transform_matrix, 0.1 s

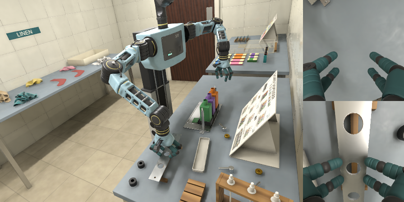R 412 -479 44, -1 1 -100, -94 -34 0, 34, tips 19 -25 110, 19 25 110, -19 25 110, -19 -25 110. L 309 278 121, 0 0 -100, -94 34 0, 61, tips 19 39 131, 19 -39 131, -19 -38 131, -19 38 131. Base. Camera 911 -934 686, -68 57 -46, 70 69 -17
right matrix: 0.342 -0.940 -0.007 0.412 -0.940 -0.342 0.010 -0.479 -0.012 0.003 -1.000 0.044; gripper: 0.034; thumb: 0.019 -0.025 0.110; index: 0.019 0.025 0.110; middle: -0.019 0.025 0.110; ring: -0.019 -0.025 0.110
left matrix: -0.335 -0.942 0.002 0.309 -0.942 0.335 -0.002 0.278 0.001 -0.003 -1.000 0.121; gripper: 0.061; thumb: 0.019 0.039 0.131; index: 0.019 -0.039 0.131; middle: -0.019 -0.038 0.131; ring: -0.019 0.038 0.131
base: 0.000 0.000 0.000

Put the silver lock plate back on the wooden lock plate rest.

right matrix: 0.346 -0.938 -0.001 0.412 -0.938 -0.346 -0.003 -0.484 0.002 0.001 -1.000 0.032; gripper: 0.019; thumb: 0.019 -0.018 0.106; index: 0.019 0.015 0.105; middle: -0.019 0.015 0.105; ring: -0.019 -0.015 0.106
left matrix: -0.335 -0.942 0.003 0.309 -0.942 0.335 -0.002 0.278 0.001 -0.003 -1.000 0.121; ring: -0.019 0.039 0.131
